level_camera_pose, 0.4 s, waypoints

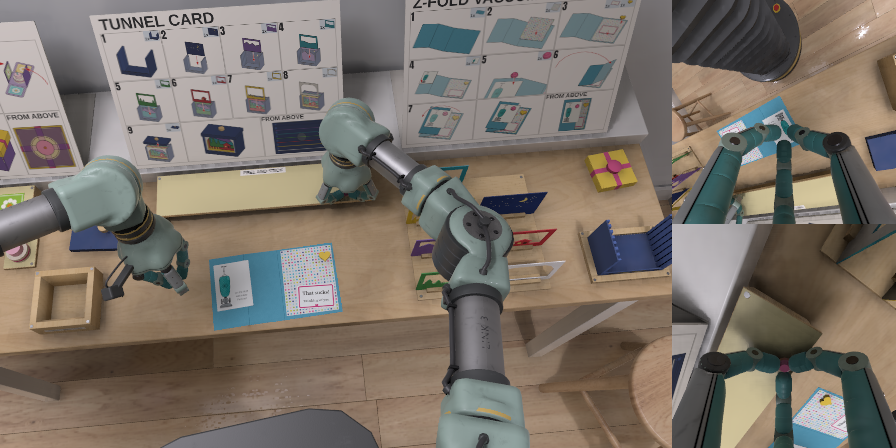R 19 1043 508, 0 100 0, 10 0 -100, 12, tips 0 -14 132, 13 7 132, -11 6 132. L -258 918 290, 16 97 -21, -98 12 -16, 9, tips 0 13 147, 11 -6 146, -11 -6 147. Base. Camera 1081, 0 92 39, 100 0 0
R505761377500600500510500400012t500500500i500500500m500500500 L435729323516597479402512484009t500500500i500500500m500500500 B500500500

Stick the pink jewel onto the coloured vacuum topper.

R502754375500600500510500400000t500501499i496498498m504498498 L435729322516597479402512484010
